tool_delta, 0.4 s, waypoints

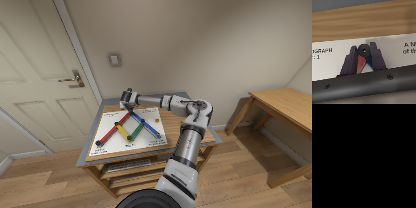R -193 500 592, -18 79 59, 96 0 29, 25. Base. Camera 1374, 0 62 79, 100 0 0

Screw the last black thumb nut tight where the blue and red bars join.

R497499504500500500494 B500500500
